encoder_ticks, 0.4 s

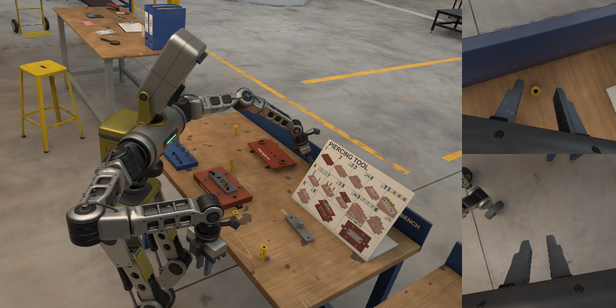R joints 117 77 -111 113 -82 93 -25, 375 -360 191, 0 0 -100, 87 -50 0, 22. L joints 95 52 -140 44 -52 30 1, 590 584 54, 50 18 -85, 34 -94 0, 42. Torso joints 417. Base. Camera 587 -1111 1032, -19 84 -51, 95 29 10
3379,2928,787,3334,1111,3105,1758,22,3133,2638,450,2553,1460,2393,2063,42,417,0,0,2048

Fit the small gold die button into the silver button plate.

3378,2928,787,3334,1110,3104,1758,22,3034,2621,560,2474,1447,2407,2026,42,417,0,0,2048
